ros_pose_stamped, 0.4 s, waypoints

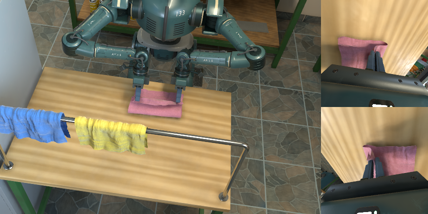R 389 -83 858, 42 0 -91, -91 0 -42, 7. L 373 104 865, 41 0 -91, 91 -1 41, 2. Base. Camera 1475 49 2210, -61 -1 -79, -11 99 7
right_pose: {position: {x: 0.3891, y: -0.0829, z: 0.8583}, orientation: {x: -0.691, y: 0.690, z: -0.151, w: 0.152}}
right_gripper: {position: 0.0074}
left_pose: {position: {x: 0.3725, y: 0.1040, z: 0.8652}, orientation: {x: 0.693, y: 0.689, z: 0.151, w: 0.149}}
left_gripper: {position: 0.0021}
base: {forward: 0.0000, left: 0.0000, turn_left: 0.000}

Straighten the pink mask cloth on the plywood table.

right_pose: {position: {x: 0.3669, y: -0.0828, z: 0.8430}, orientation: {x: -0.687, y: 0.686, z: -0.168, w: 0.169}}
right_gripper: {position: 0.0044}
left_pose: {position: {x: 0.3471, y: 0.1046, z: 0.8479}, orientation: {x: 0.690, y: 0.685, z: 0.166, w: 0.164}}
left_gripper: {position: 0.0048}
